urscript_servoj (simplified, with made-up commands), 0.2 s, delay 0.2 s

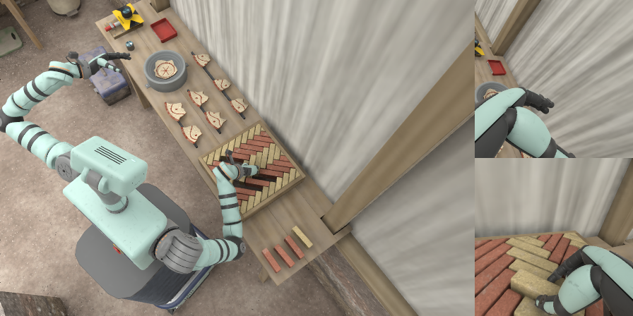R joints 28 21 -36 108 24 -114 151, 516 -142 880, 48 28 -83, 49 -87 -1, 12, tips 13 21 105, 12 55 106, 5 38 53. L joints -36 86 77 130 113 -56 136, 377 333 1322, 56 -82 -10, -74 -55 38, 81, tips 13 10 103, 18 -89 104, 3 -89 105. Torso joints 280. Base. Camera 20 -487 2343, 30 26 -92, 65 -76 0
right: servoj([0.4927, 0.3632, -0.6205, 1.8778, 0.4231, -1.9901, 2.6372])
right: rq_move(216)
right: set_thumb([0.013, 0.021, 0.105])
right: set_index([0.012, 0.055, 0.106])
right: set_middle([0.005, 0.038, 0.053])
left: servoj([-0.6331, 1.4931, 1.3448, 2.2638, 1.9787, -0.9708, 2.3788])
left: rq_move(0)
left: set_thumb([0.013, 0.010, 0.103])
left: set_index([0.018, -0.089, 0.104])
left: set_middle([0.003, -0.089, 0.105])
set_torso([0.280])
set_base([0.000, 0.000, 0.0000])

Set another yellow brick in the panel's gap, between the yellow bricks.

right: servoj([0.4929, 0.3631, -0.6194, 1.8786, 0.4241, -1.9913, 2.6366])
right: rq_move(194)
right: set_thumb([0.013, 0.016, 0.105])
right: set_index([0.012, 0.061, 0.106])
right: set_middle([0.005, 0.038, 0.055])
